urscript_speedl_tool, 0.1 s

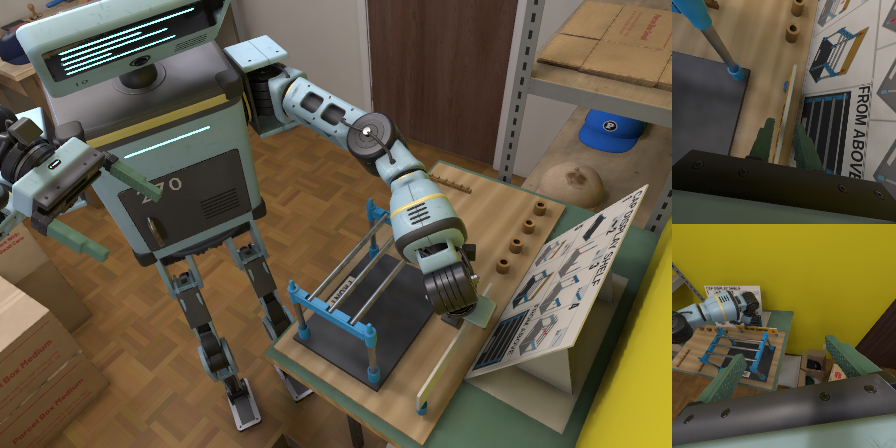R -321 427 468, 78 57 -27, -30 -5 -95, 110. L 175 820 561, 29 88 38, 80 0 -60, 27. Base. Camera 937, -7 70 71, 99 10 0

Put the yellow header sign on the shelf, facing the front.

speedl(in_tool([0.000, 0.000, 0.000, 0.00, 0.00, 0.00]), a=5) # right
rq_move(0) # right
speedl(in_tool([-0.041, 0.002, 0.110, 0.02, 0.00, -0.04]), a=5) # left
rq_move(192) # left
set_base([0.000, 0.000, 0.00])
